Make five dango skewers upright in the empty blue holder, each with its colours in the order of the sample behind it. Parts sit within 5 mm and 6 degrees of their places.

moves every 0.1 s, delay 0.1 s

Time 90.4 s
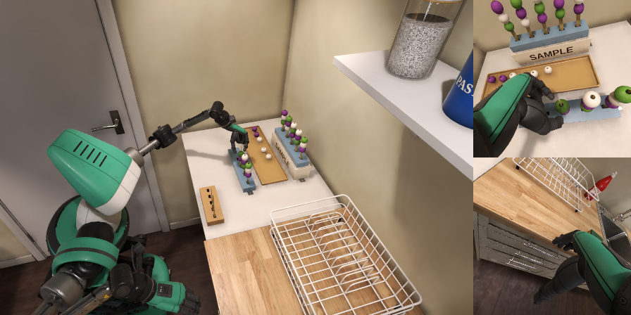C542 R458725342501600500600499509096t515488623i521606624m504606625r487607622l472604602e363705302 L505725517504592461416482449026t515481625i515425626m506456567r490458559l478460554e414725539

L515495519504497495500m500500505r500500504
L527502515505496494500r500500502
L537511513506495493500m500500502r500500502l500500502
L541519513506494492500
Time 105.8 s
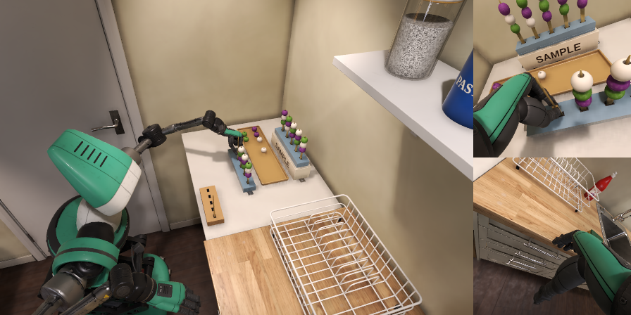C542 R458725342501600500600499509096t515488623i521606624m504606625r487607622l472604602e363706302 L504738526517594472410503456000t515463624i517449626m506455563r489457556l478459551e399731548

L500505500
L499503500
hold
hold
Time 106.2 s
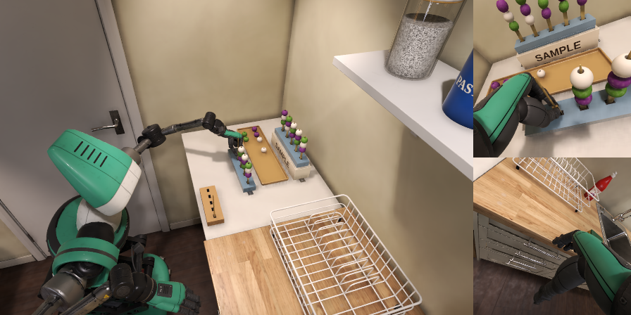C542 R458725342501600500600499509096t515488623i521606624m504606625r487607622l472604602e363706302 L503740526517594472410503456000t515463624i517449626m506455563r489457556l478459551e398732548

hold
L500501500t501496499i501503499
Lt500499500i500499500
L500501500t500501500
Lt500501500i499498501
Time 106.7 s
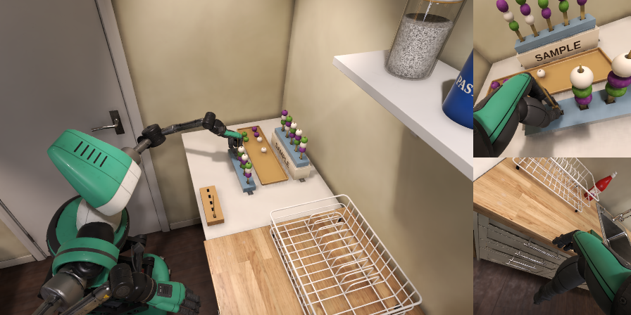C542 R458725342501600500600499509096t515488623i521606624m504606625r487607622l472604602e363706302 L503740526517594472410504456000t515464625i517449626m506455563r489457556l478459551e398732548

L500499500t500502499i499496500
L499496502t500502499i499495500
L497494507t500508500i498488500m500501504r500501502l500500501
L496493513t500513500i498484500m500500504r501503504l501502505
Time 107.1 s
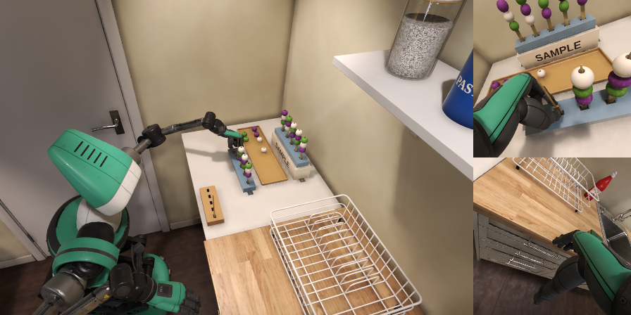C542 R458725342501600500600499509096t515488623i521606624m504606625r487607622l472604602e363706302 L503740526517594472410503456001t515466624i516446625m506455563r489457556l478459551e398732548

L503494518500498499500t500516500i499482500m500501507r500502506l500501504
L513497519500496499500t500516500i500484500m500499504r500501504
L527501519501493498500t500509500m500499503l500500502
L537503519502491497500t500503500m500500502r500500502
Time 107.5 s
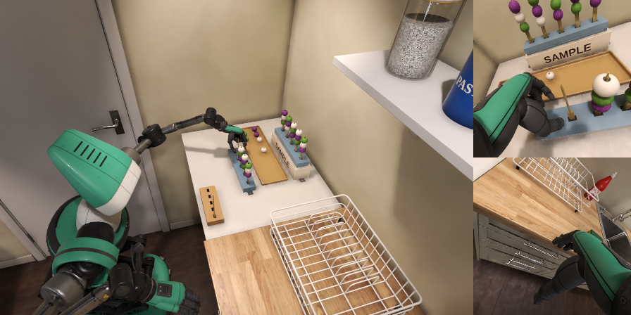C542 R458725342501600500600499509096t515488623i521606624m504606625r487607622l472604602e363706302 L506738534519594473412504453030t515485624i515425626m506455570r490460562l478460555e398731548

L543504519502490496500m500501504
L544504519502490496500r500500502l501500502
L541503518502490496500m500501502r500500502e530494480
L536503516502491497500r500500502
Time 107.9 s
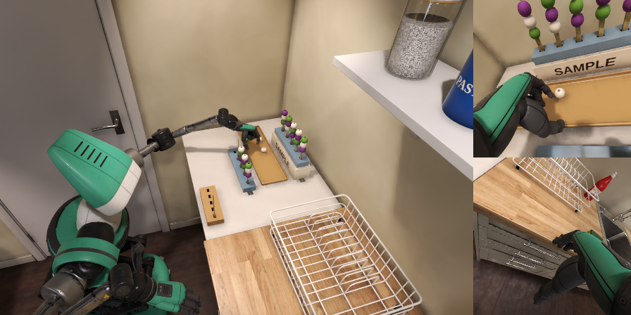C542 R458725342501600500600499509096t515488623i521606624m504606625r487607622l472604602e363706302 L522739541526594477418508443032t515486624i515422626m506456574r490460564l478460557e411732541

L527501513502493497500r500500502l500500501
L518502508502496498500
L509500504
Ll501501501
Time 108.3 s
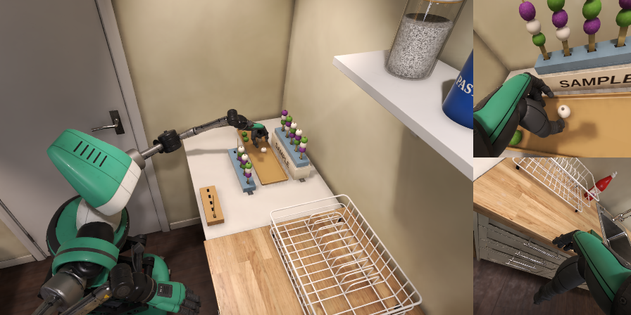C542 R458725342501600500600499509096t515488623i521606624m504606625r487607622l472604602e363705302 L534741547530594482424512436031t515485624i515422626m506457574r490460566l478460559e420729534

hold
hold
hold
hold
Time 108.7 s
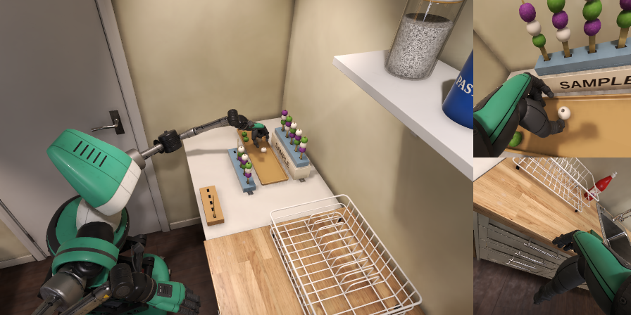C542 R458725342501600500600499509096t515488623i521606624m504606625r487607622l472604602e363705302 L534740547531593482425513436031t515485624i515422626m506457574r490460566l479461560e421729534

hold
hold
L502506499t500496500i500504500
L503512497t500495500i500506500
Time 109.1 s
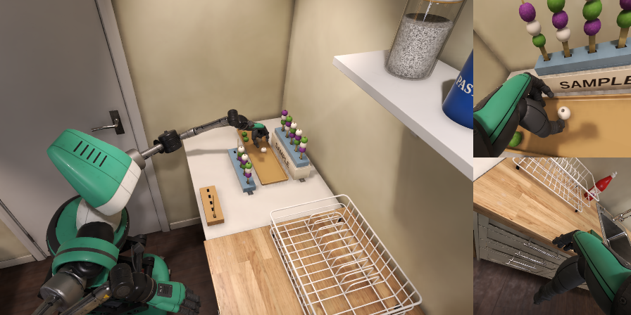C542 R458725342501600500600499509096t515488623i521606624m504606625r487607622l472604602e363705302 L534741547531593482425513435031t515485624i515422626m506457574r490460566l479461560e421729534

L504517495t500495500
L503518496t500496500i500506500
L502517497t500496500i500506500
L501513499t500496500i500506500
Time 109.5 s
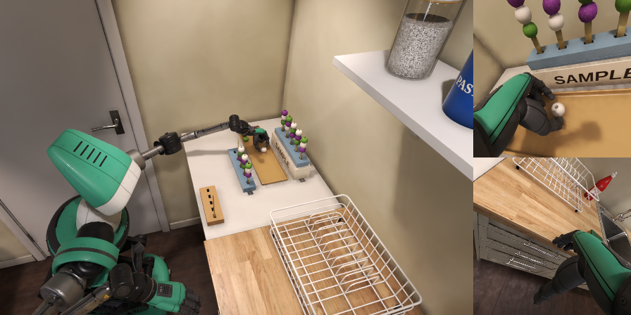C542 R458725342501600500600499509096t515488623i521606624m504606625r487607622l472604602e363705302 L536748546531594482425513435022t515480624i515429626m506457574r490460566l479461560e421732533

L500507499t500496500i500506500
L499502500t500496500i500506500
Lt500496500i500506500
Lt500499500i500503499
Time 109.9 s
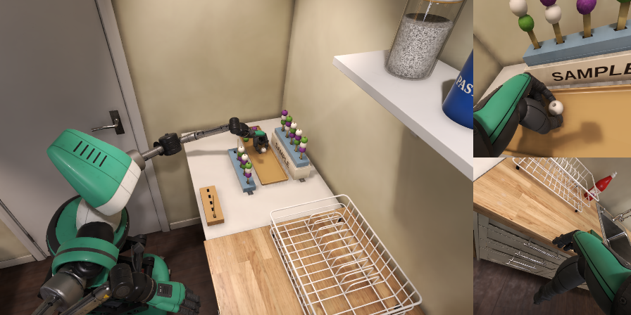C542 R458725342501600500600499509096t515488623i521606624m504606625r487607622l472604602e363705302 L536750546531593482425513436015t515476624i515435626m506457574r490460566l479461560e421733534

Lt500495499i501506498m500500499r500500499l500499499
Lt500493498i501508497m500500497r500500497l501500497
Li501507498
L500498500t500492498i501507498m500500497r500500497l501500497
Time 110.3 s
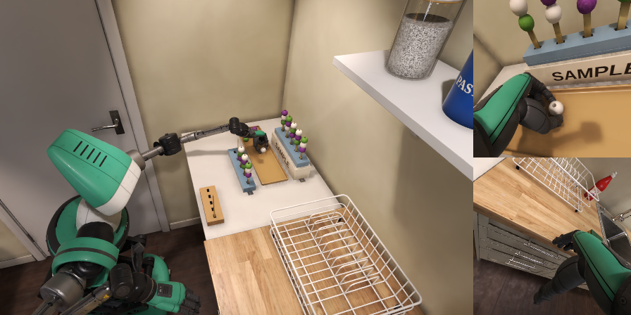C542 R458725342501600500600499509096t515488623i521606624m504606625r487607622l472604602e363705302 L536750546531593482425513435014t516476624i516437625m506457572r490460565l479461558e421733534

L500489500m500500497r500500497l500500497
L499477499t500494499i500505499m500500497
L491464496500501499500t500495499i500504499m500500497r500499497l500499498
L480457493500502500500
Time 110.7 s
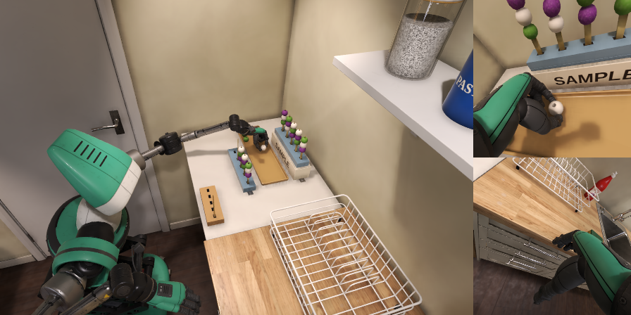C542 R458725342501600500600499509096t515488623i521606624m504606625r487607622l472604602e363705302 L536745545531593482425513436014t515475624i515437625m506456569r490460561l479461555e421732533

L468456490500504500500l500499500e482488516
L461460487500506500500r500499500e476490520
L457462485500507500500
L457464484500507501500t500494499i501506499
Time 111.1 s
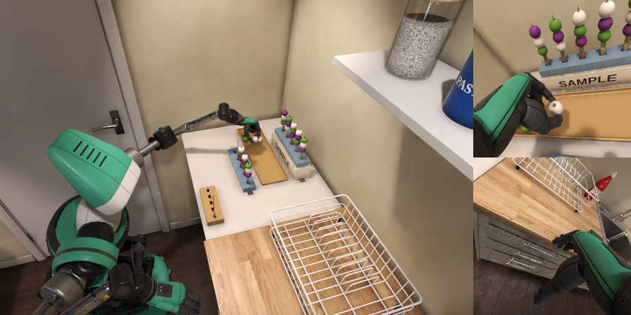C542 R458725342501600500600499509096t515488623i521606624m504606625r487607622l472604602e363705302 L522727540531593481421514440014t515475624i515437625m507456567r490459560l478460554e414727539

L458463485499506501500r500500499
L461466486499506501500t500493499i501507498m500499499l500500499
L469473489500505500500t500492499i501508498m500499498r500499498l500499498
L479482492500504500500
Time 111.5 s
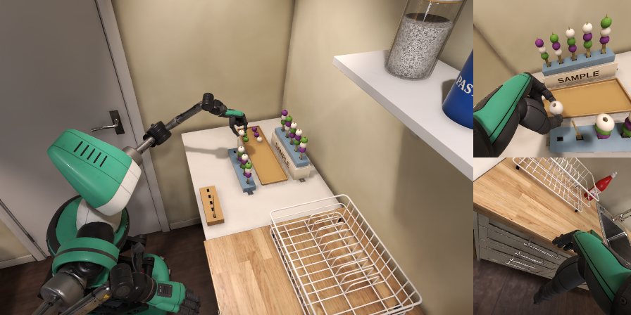C542 R458725342501600500600499509096t515488623i521606624m504606625r487607622l472604602e363706302 L506713534529593478416513447014t515476624i515437625m507456567r490459559l478460554e406725544

L489491496i501507498
Lt500495499i501505499
Li501504499m500500501r500500501l501501501
Lr500501501
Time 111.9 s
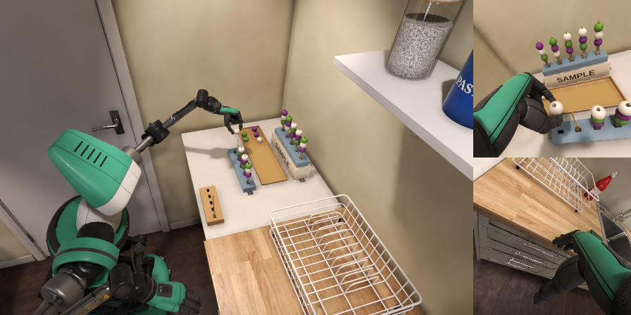C542 R458725342501600500600499509096t515488623i521606624m504606625r487607622l472604602e363706302 L502709533528593477415513449014t515475624i516437626m507455565r490458558l478459553e404724545

L500500498i500504499m500501502r500501502l501501502
L502500492499500501500l500500501
L504500485
L505501484
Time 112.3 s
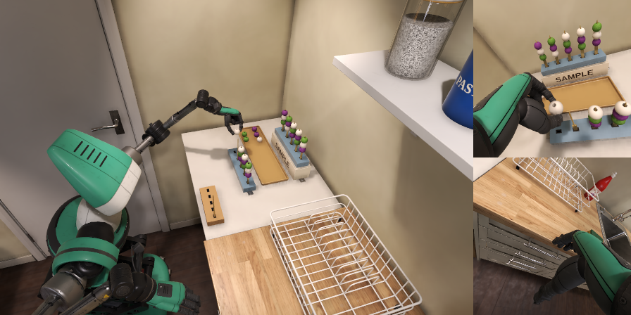C542 R458725342501600500600499509096t515488623i521606624m504606625r487607622l472604602e363706302 L502710530527593476415512449014t515475624i515437626m507456567r490459560l479460554e405724545

L503502487
L501503494
L500503498
L500505500
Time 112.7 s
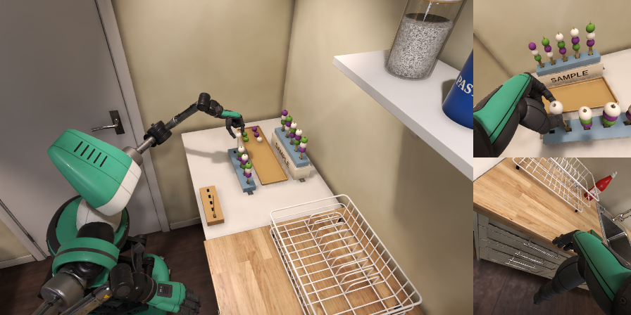C542 R458725342501600500600499509096t515488623i521606624m504606625r487607622l472604602e363706302 L504710526527593476415512449014t515475624i515437626m507456567r490459560l479460554e407724544

L500506500e494500503
L500511500
L499516500
L499525500
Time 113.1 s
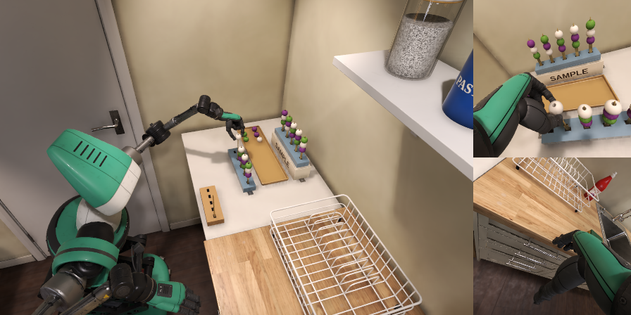C542 R458725342501600500600499509096t515488623i521606624m504606625r487607622l472604602e363705302 L504714526527593476415512449014t515475624i515437626m507456567r490459560l479460554e405724545

L500530501
L500533500
L500532500
L499526500
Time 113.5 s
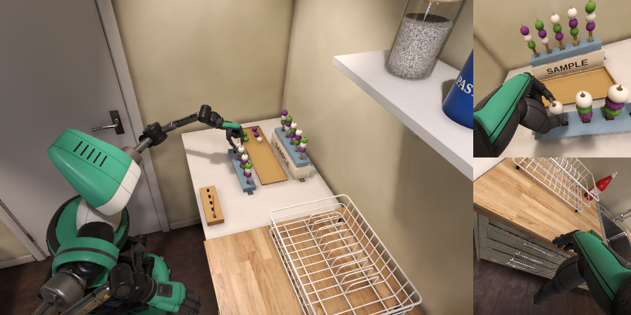C542 R458725342501600500600499509096t515488623i521606624m504606625r487607622l472604602e363705302 L504725526527593477415512449014t515475624i515437626m507456567r490459560l479460554e400728547

L499518500
L500509500
L500503500
hold
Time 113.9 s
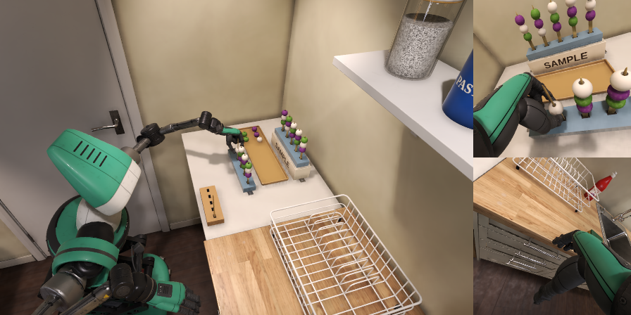C542 R458725342501600500600499509096t515488623i521606624m504606625r487607622l472604602e363705302 L504734526528593477415512449014t515475624i515437626m507456567r490459560l479460554e396731549

hold
L500501500t500496499i501504499
Lt500499500i500501500
L500501500t500501500i500499500
Lt500501500i500499500
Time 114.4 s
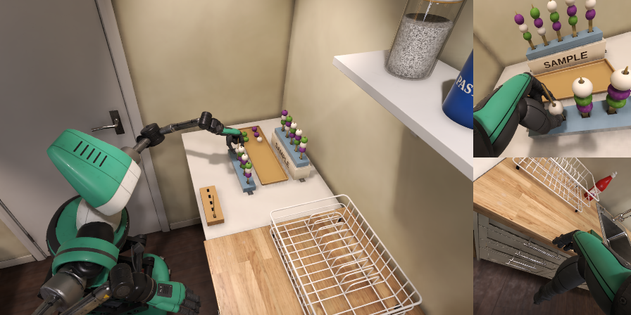C542 R458725342501600500600499509096t515488623i521606624m504606625r487607622l472604602e363705302 L504734526527593477415512449014t515476624i515436626m507456567r490459560l479460554e396731549

L499498500t500502500i500498500
L498496502t500503500i500497500
L495494508t500505500i499493500m500500501r500500501l500500501
L492494517500499500500t500510500i500487500m500500502r500500502l500500502
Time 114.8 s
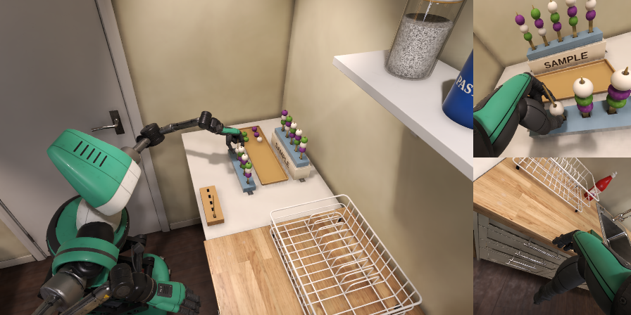C542 R458725342501600500600499509096t515488623i521606624m504606625r487607622l472604602e363705302 L503733527527593477415512449019t515479624i515433626m507456567r490459560l478460554e396731549

L496495529500497499500t500508500r500500503
L503498538501494499500t500504500m500500505l500500502
L514503543502491498500r500500502
L523507544502489498500t500499500m500500504r500500502l500500502e511500496
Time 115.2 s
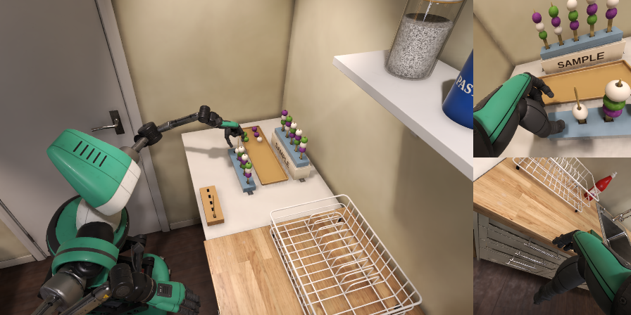C542 R458725342501600500600499509096t515488623i521606624m504606625r487607622l472604602e363705302 L502732537529593478417513445032t515486624i515422626m507457570r490459563l478460556e393730550

L528510544502487498500
L528509545503487497500
L528509545503487497500r500501501l500501501
L528509544503487497500l501501501
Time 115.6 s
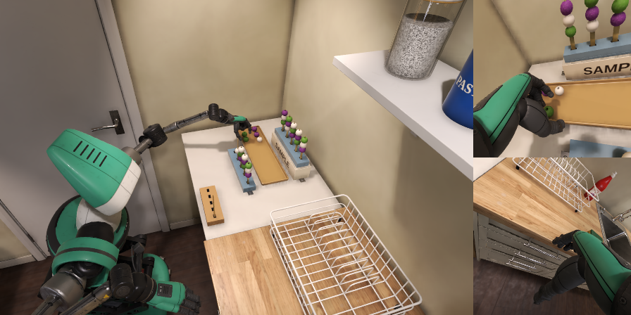C542 R458725342501600500600499509096t515488623i521606624m504606625r487607622l472604602e363705302 L514736559535593487429518431032t515486624i515421626m507457574r490459565l478460558e400730547

L526508541503487498500
L524507537503489498500
L518505528503491498500
L512503518502494498500
